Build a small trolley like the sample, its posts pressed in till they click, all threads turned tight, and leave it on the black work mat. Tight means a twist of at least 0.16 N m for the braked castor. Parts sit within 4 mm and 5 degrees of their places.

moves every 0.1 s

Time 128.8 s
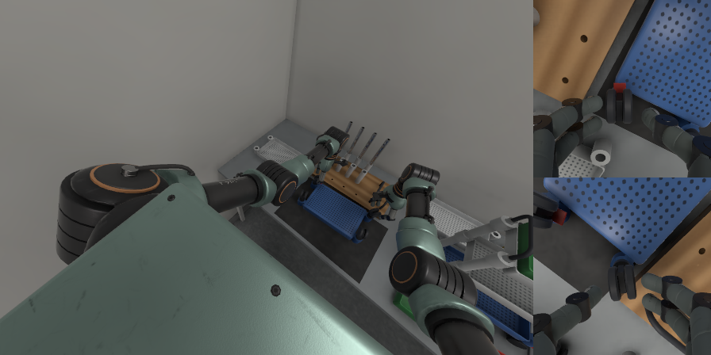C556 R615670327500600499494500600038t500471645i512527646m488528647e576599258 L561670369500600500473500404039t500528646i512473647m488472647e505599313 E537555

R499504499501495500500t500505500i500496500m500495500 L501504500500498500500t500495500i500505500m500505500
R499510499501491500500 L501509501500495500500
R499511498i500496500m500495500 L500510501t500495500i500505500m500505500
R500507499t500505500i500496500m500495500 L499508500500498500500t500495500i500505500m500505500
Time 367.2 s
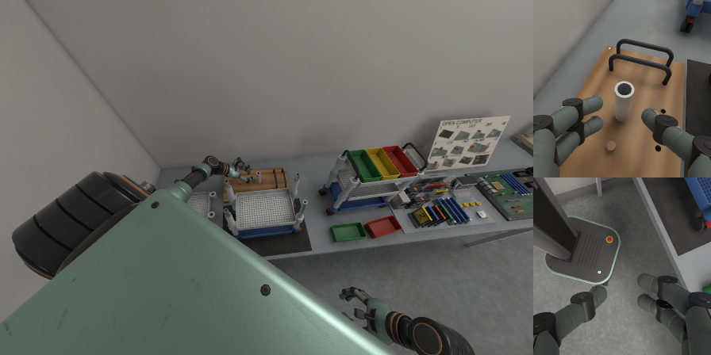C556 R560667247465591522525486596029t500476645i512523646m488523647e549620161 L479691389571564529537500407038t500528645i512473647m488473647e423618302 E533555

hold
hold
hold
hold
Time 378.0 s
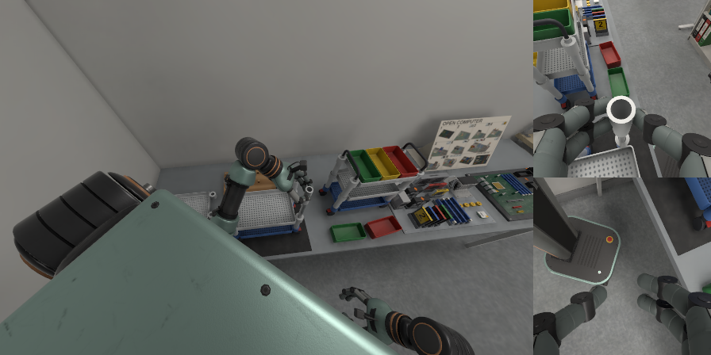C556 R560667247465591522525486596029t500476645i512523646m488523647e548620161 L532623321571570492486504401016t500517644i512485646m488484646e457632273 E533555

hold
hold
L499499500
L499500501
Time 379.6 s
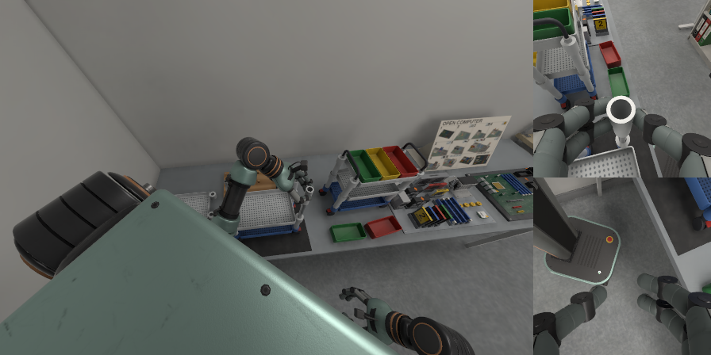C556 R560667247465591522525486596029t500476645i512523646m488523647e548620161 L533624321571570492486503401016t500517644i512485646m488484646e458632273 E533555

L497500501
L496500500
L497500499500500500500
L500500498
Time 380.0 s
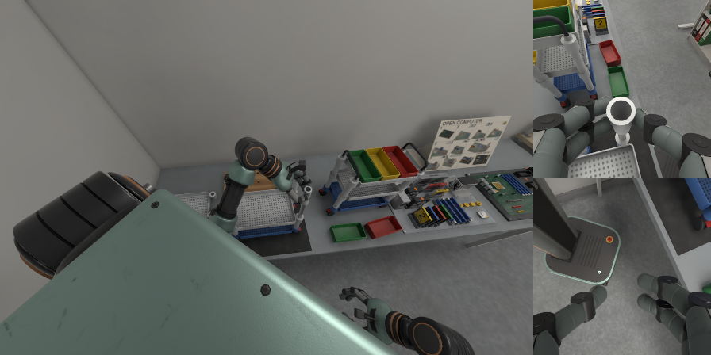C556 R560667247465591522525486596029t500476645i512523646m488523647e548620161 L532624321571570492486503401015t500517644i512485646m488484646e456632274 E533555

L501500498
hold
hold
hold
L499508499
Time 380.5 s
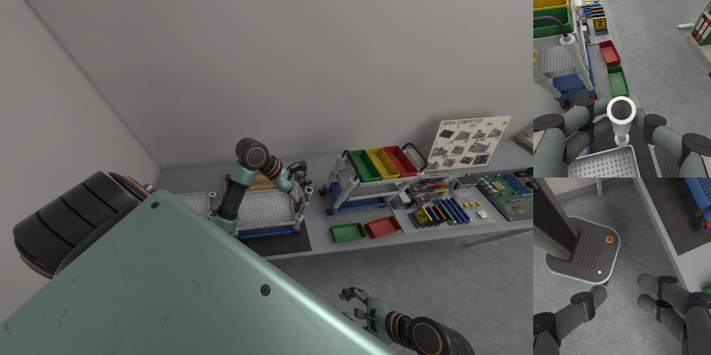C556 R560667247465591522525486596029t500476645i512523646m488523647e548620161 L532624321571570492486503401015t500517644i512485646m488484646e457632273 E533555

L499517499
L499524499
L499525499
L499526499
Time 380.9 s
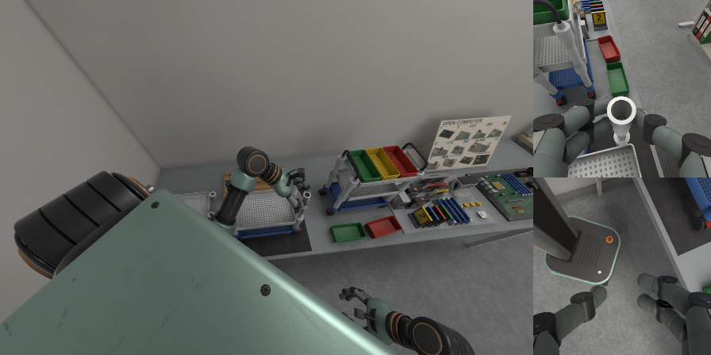C556 R560667247465591522525486596029t500476645i512523646m488523647e548620161 L532632321571570492486503401015t500517644i512485646m488484646e454632268 E533555

L499525499
L499525499
L499526499
L499526499
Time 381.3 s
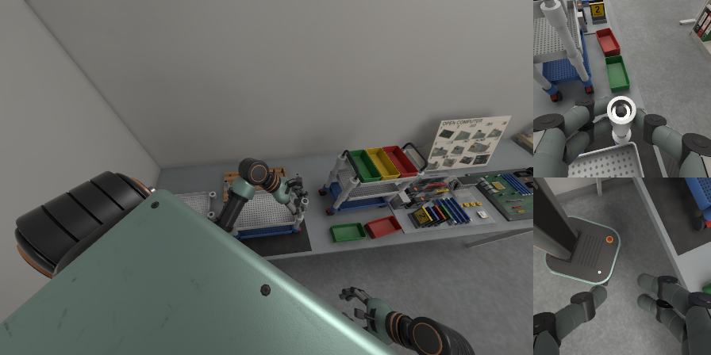C556 R560667247465591522525486596029t500476645i512523646m488523647e548620161 L532644321571570492486503401016t500517644i512485646m488484646e451632264 E533555

L499526499
L499523500
L499519499500501500500
L499510499
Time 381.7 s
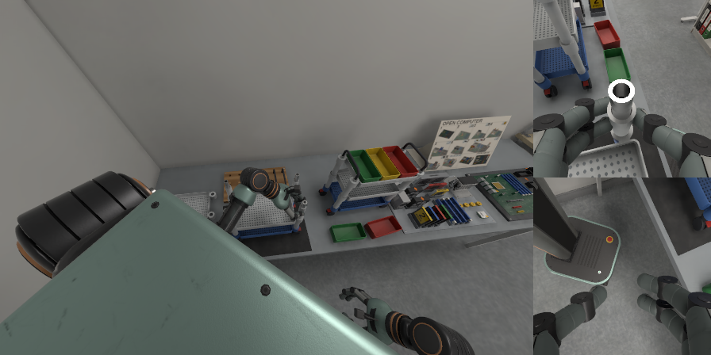C556 R560667247465591522525486596029t500476645i512523646m488523647e548620161 L532654321571570491485503401016t500517644i512485646m488484646e449632261 E533555

hold
L499500500
hold
Lt500486494i500511496m500511496
Lt500495498i500504499m500504499
Lt500501500i500499500m500499500
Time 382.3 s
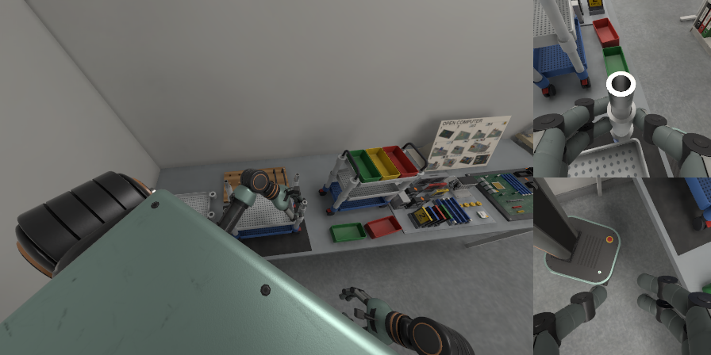C556 R560667247465591522525486596029t500476645i512523646m488523647e548620161 L532655321571570491485503401016t500517645i512484646m488484646e449632261 E533555

Lt500502500i500498500m500498500
Lt500503500i500497500m500497500
Lt500504500i500496500m500496500
Lt500508500i500491500m500492500
hold
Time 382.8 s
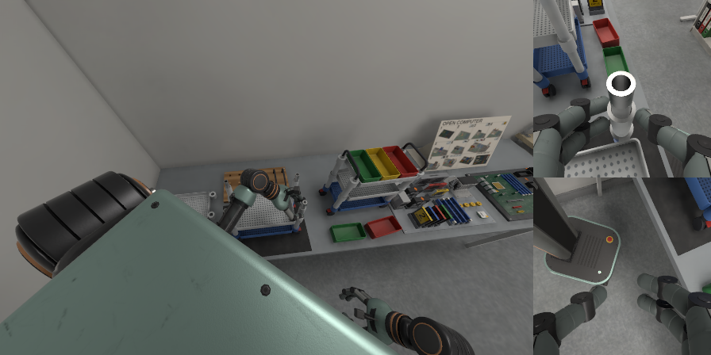C556 R560667247465591522525486596029t500476645i512523646m488523647e548620161 L532655321571570491485503401027t500523645i512479646m488479646e449632261 E533555

hold
hold
hold
Lm500499500
L498498500t500501500
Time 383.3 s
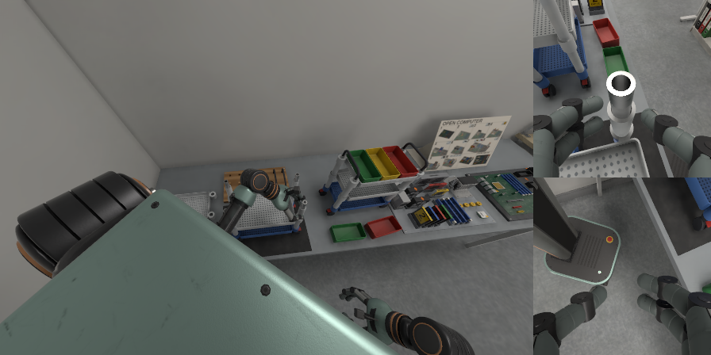C556 R560667247465591522525486596029t500476645i512523646m488523647e548620161 L532655321571570491485503401037t500527645i512473646m488474646e449632261 E533555

L490495501
L479492503t500505500i500495500m500495500
L468491509502501504500t500513500i500486500m500487500
L461491518503503508500t500521500i500479500m500479500
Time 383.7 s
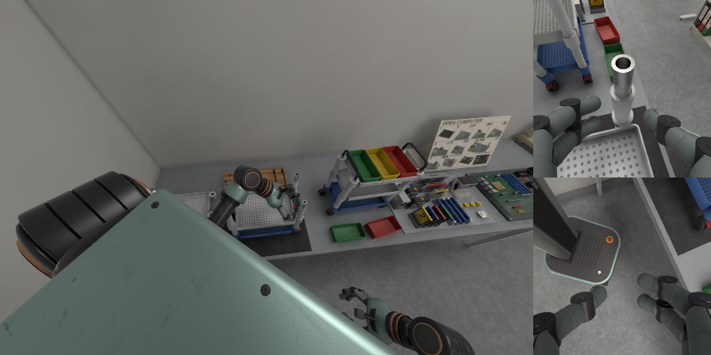C556 R560667247464591522525486596029t500476645i512523646m488523647e548620161 L527653322570570491485503401042t500530645i512471646m488471646e438631266 E533555

L461494529504506512500t500526500i500474500m500474500
L464499539504507515500t500528500i500472500m500472500
L469502546505507517500t500528500i500472500m500473500
L474503547504507516500t500525497i500472495m500473495
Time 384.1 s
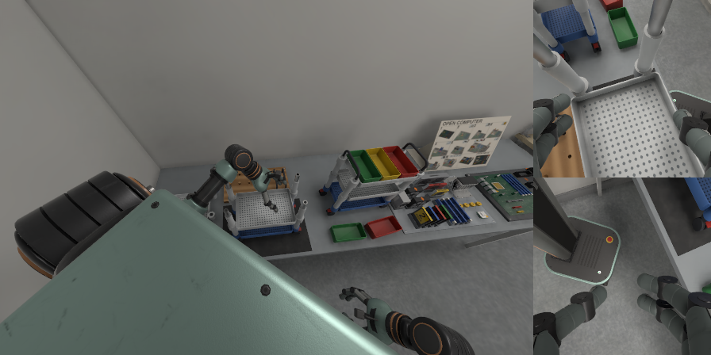C556 R560667246465591522525486596029t500476645i512523646m488523647e549620161 L510652337553584491475505403111t500565646i512437647m488437647e428626286 E533555

L476504548504507515500t500526489i500473488m500472488
L477505549504507514500t500521488i500479488m500478488
L479508548504507514500t500515490
L481511549504508513500m500493495
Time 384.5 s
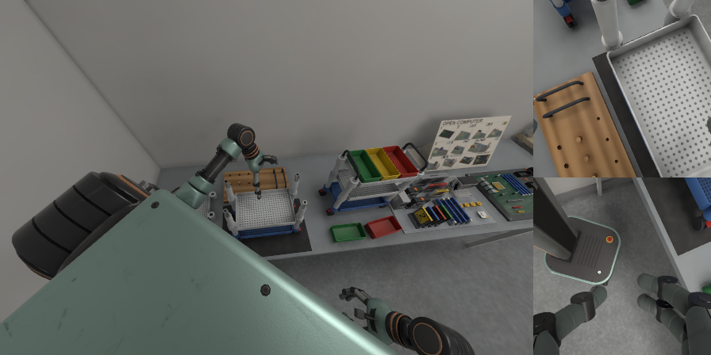C556 R560667246465591522525486596029t500476645i512523646m488523647e549620161 L500655357534593491464504407126t500592635i512409636m488409636e434622302 E533555

L482516548504508513500t500502498
L482521545504508513500
L484530538505507513500
L486539530506507513500
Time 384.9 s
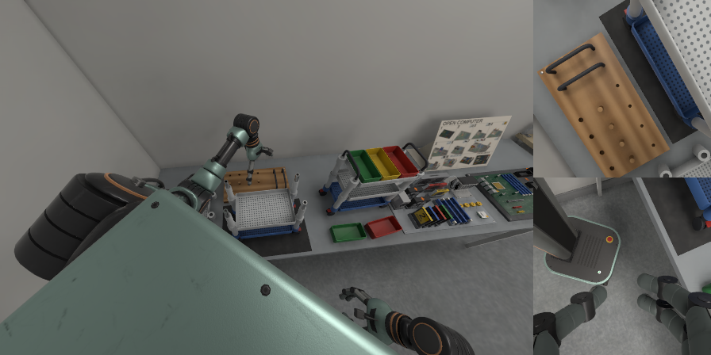C556 R560667246465591522525486596029t500476645i512523646m488523647e548620161 L493662374518598491454501411126t500594633i512407635m488407634e445619312 E533555

L488544517507506511500
L491544506506505509500
L494538499505504507500
L497526497504503505500
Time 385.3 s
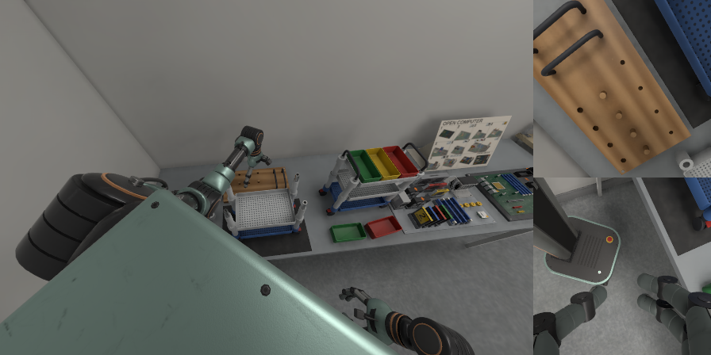C556 R560667246465591522525486596029t500476645i512523646m488523647e548620161 L488681381503600498447500415126t500594633i512407635m488407634e451620311 E533555

L499514498
L499504499501500501500
hold
hold
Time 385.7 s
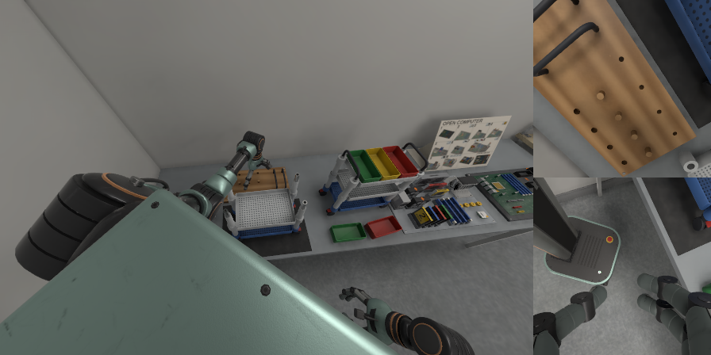C556 R560667246465591522525486596029t500476645i512523646m488523647e548620161 L487684381500600500446500416126t500594633i512407635m488407634e452620310 E533555

L500499499
hold
hold
L501499499
hold
L500499499
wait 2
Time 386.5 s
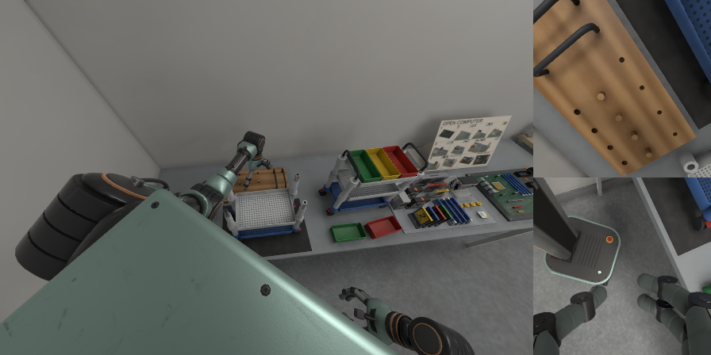C556 R560667246465591522525486596029t500476645i512523646m488523647e548620161 L488685381500600500446500416126t500594633i512407635m488407634e453621309 E533555

B500500503
B501500511
B503499524
B505498538
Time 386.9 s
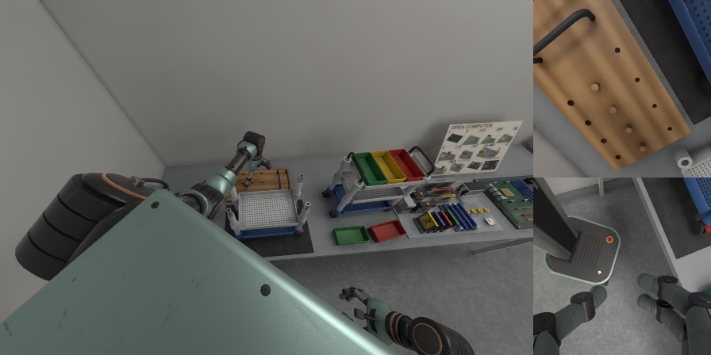C556 R560667247465591522525486596029t500476645i512523646m488523647e548620160 L488684381500600500446500416126t500594633i512407635m488407634e454621310 E533555

B506498550
B508498560
B509498567
B509498574
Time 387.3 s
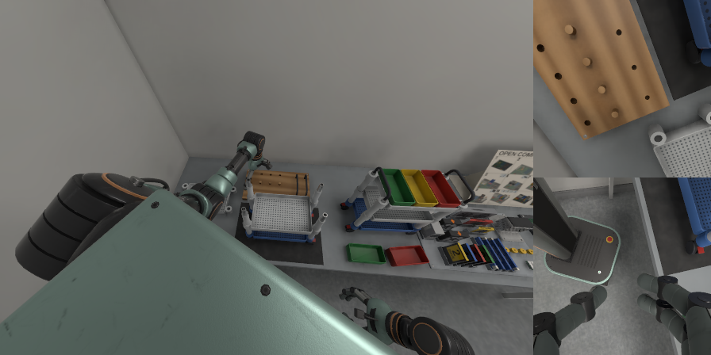C556 R560667246465591522525486596029t500476645i512523646m488523647e546620159 L488685381500600500446500416126t500594633i512407635m488407634e455620310 E533555

B509498579
B510498581
B510497581
B510498577
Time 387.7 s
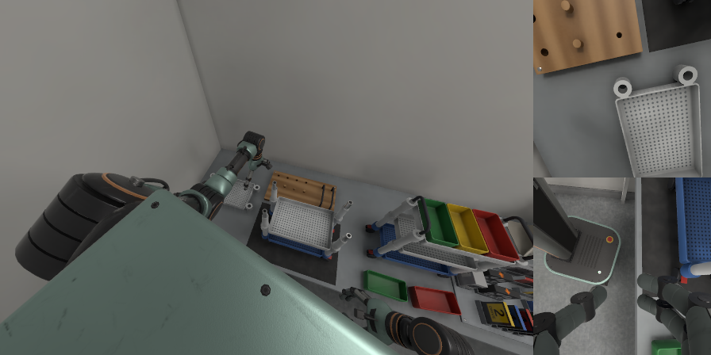C556 R560667246465591522525486596029t500476645i512523646m488523647e546620159 L488685381500600500446500416126t500594633i512407635m488407634e455621310 E533555

B509498574
B508498566
B507498557
B505498544
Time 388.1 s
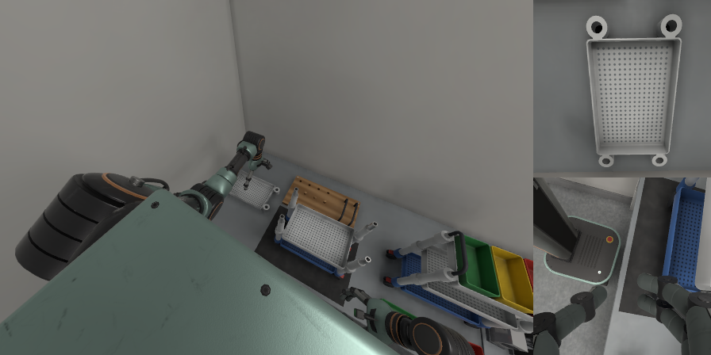C556 R560667246465591522525487596029t500476645i512523646m488523647e548620161 L488685381501600500446500416126t500594633i512407635m488407634e453620309 E533555

B504499534
B502499521
hold
hold
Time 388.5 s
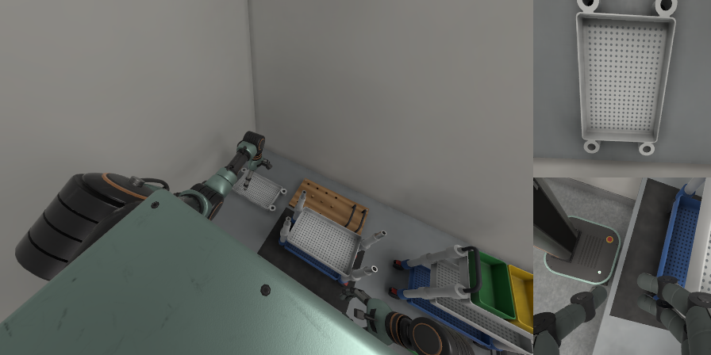C556 R560667246465591522525486596029t500476645i512523646m488523647e548620161 L488685381500600500446500416126t500594633i512407635m488407634e453621309 E533555

hold
hold
hold
hold
R500503499e500504500 L500502499e500503500
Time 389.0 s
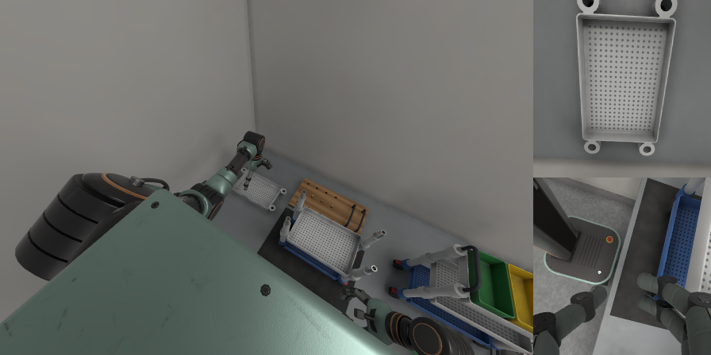C556 R560667246465591522525486596029t500476645i512523646m488523647e548620161 L488685381500600500446500416126t500594633i512407635m488407634e453620310 E533555

R500510499e500511500 L500510499e500511500
R499518499e500519500 L499518499e500518500
R499523499e499523501 L499523499e501522500
R499524499e499523501 L500523500e501522500
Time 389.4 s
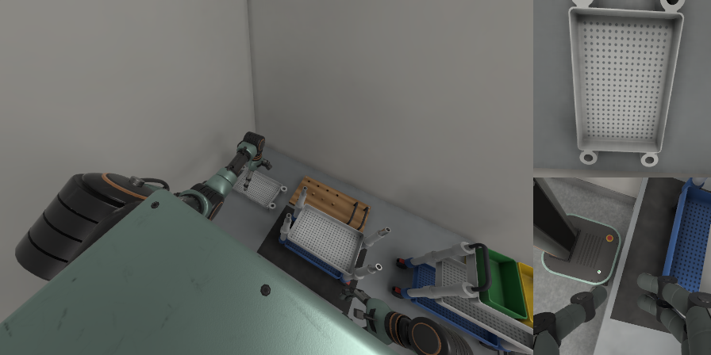C556 R560667246465591522525486596029t500476645i512523646m488523647e548620161 L488685381500600500446500416126t500594633i512407635m488407634e453621310 E533555

R500520499e501522500 L500519499e500522500
R500512499e502516500 L500511499e500516500
hold
hold
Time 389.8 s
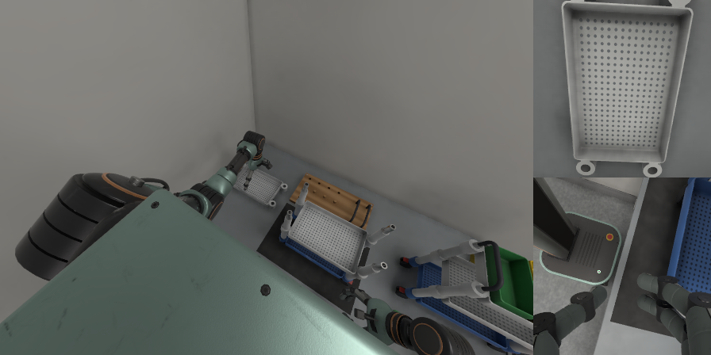C556 R560666246465591522525486596029t500476645i512523646m488523647e548620161 L488684381500600500446500416126t500594633i512407635m488407634e453621309 E533555

hold
hold
hold
L498509499
L497518499
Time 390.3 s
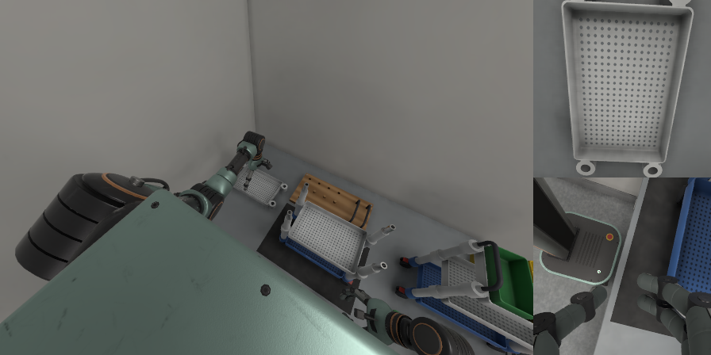C556 R560667246465591522525486596029t500476645i512523646m488523647e548620161 L487686381500600500446500416126t500594633i512407635m488407634e453621310 E533555

L496522499500499500500
L497518500
L498510499
hold
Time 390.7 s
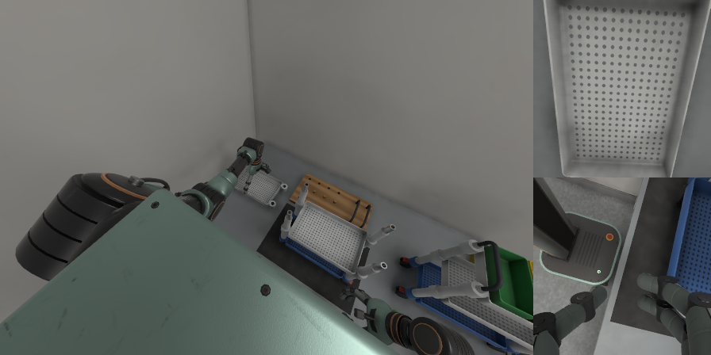C556 R560667246465591522525486596029t500476645i512523646m488523647e548620161 L486693381500600500447500415126t500594633i512407635m488407634e454620310 E533555

hold
hold
L500508500
L501516500
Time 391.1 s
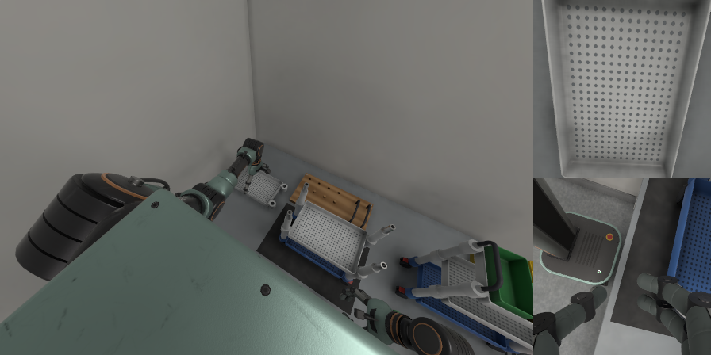C556 R560667246465591522525486596029t500476645i512523646m488523647e548620161 L486694381500600500447500415126t500594633i512407635m488407634e454620310 E533555

L501520500500501500500
L500519500
L500517499
L500515499
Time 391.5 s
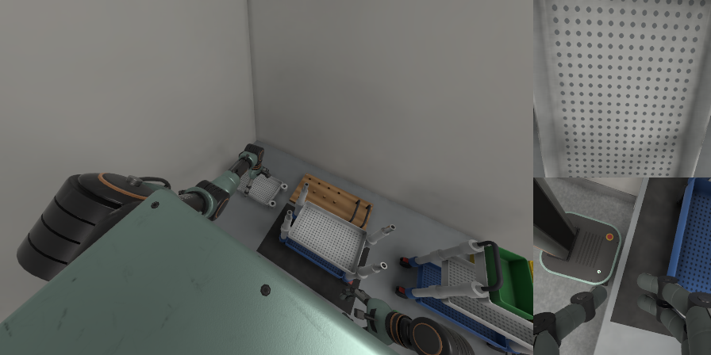C556 R560667246465591522525486596029t500476645i512523646m488523647e548620161 L487703381500600499446500416126t500594633i512407635m488407634e457619312 E533555

L500509499
hold
hold
Lt500496503i500503502m500504503
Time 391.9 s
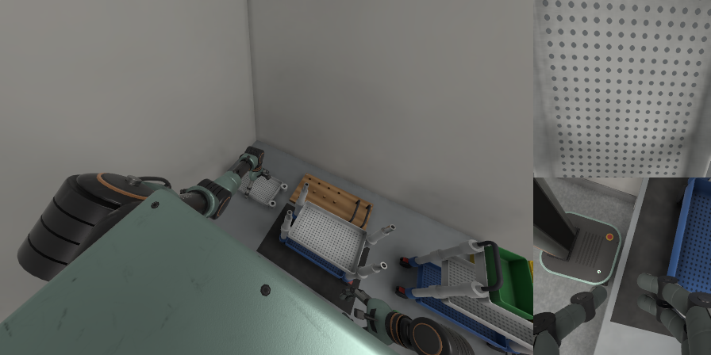C556 R560667246465591522525486596029t500476645i512523646m488523647e548620161 L487705381500600500446500416126t500594633i512407635m488407634e458619312 E533555

Lt500488509i500511508m500512509
Lt500489508m500512508
Lt500497502i500501500m500504502
Lt500488506i500507502m500510504
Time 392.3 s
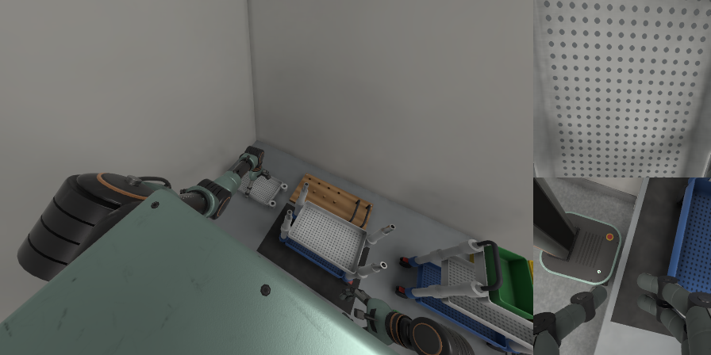C556 R560667246465591522525486596029t500476645i512523646m488523647e548620161 L487705381500600500446500416126t500591635i512409636m488410637e458619312 E533555

Lt500478509i500515506m500518507
Lt500475511i500518508m500520509
Lt500475511i500517508m500520509
hold
Li500517508
Lt500477510
L500498499
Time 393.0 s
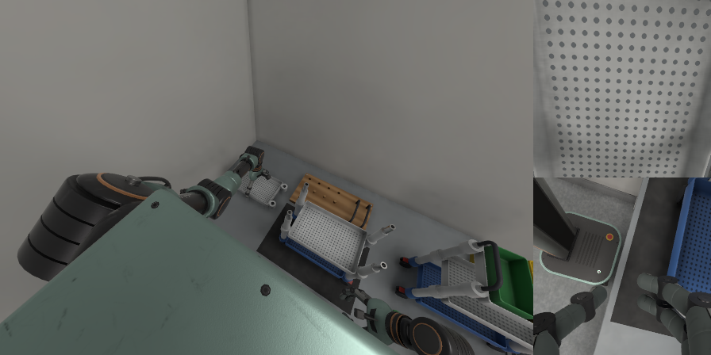C556 R560667246465591522525486596029t500476645i512523646m488523647e548620161 L487705381500600500446500416126t500588636i512412637m488412637e458619312 E533555

L500489499
L499478499
L494466494500502499500
L488461484499505498500
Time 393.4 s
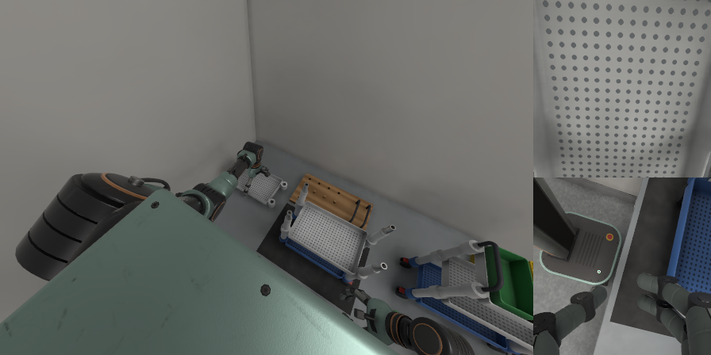C556 R560667246464591522525486596029t500476645i512523646m488523647e548620160 L485696379501600499444500417126t500588637i512412637m488412637e454620309 E533555

L480464472498508497500
L475469463497511497500
L473474458497514499500
L474475457498516500500
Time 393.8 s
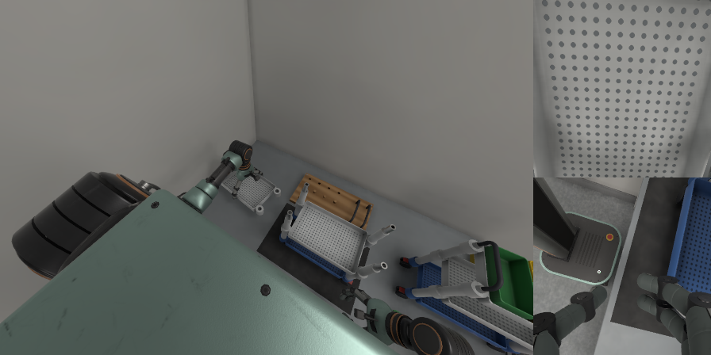C556 R560667246465591522525486596029t500476645i512523646m488523647e549620161 L476684364503600496432499427126t500588637i512411637m488412637e437624299 E533555

L476476456498519502500
L475476456498521504500
L474478462499522506500
L472481469499522507500
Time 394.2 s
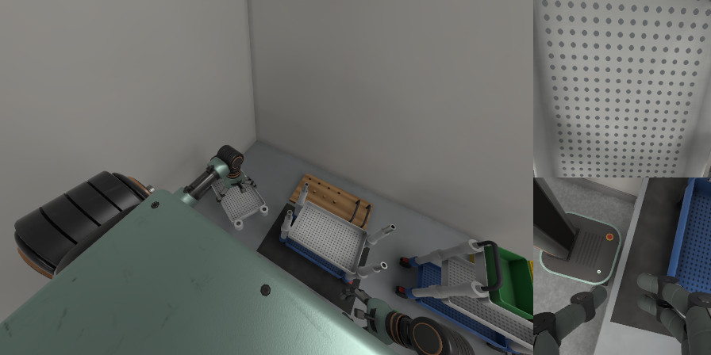C556 R560667246465591522525486596029t500476645i512523646m488523647e549620161 L466677350497600495415494447126t500588637i512411637m488412637e420622290 E533555

L475485478499518507500t500478509i500518508m500520509
L481489487499513505500
L490493494500507503500
hold
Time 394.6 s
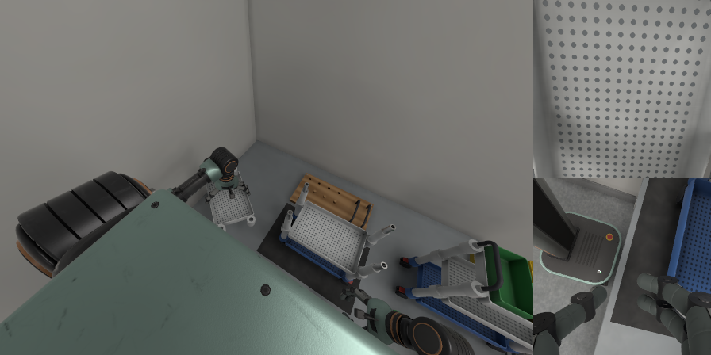C556 R560667246465591522525486596029t500476645i512523646m488523647e549620161 L458672343489599496407488465126t500588636i512412637m488412637e411617288 E533555

L500499499
hold
hold
B499497501
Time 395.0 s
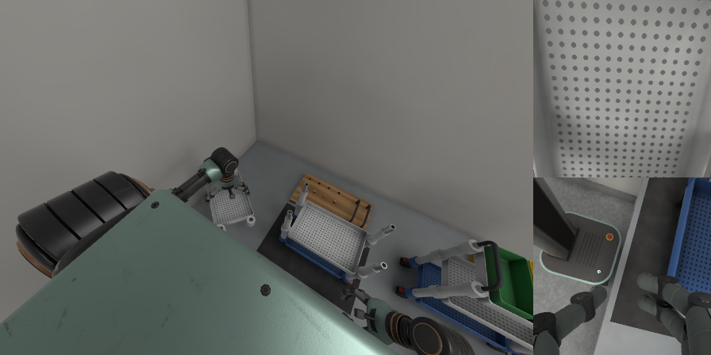C556 R560667246465591522525486596029t500476645i512523646m488523647e549620161 L458673343488599496407487465126t500588636i512412637m488412637e411618288 E533555

B498491504
B497484507
B496478510
B494472512
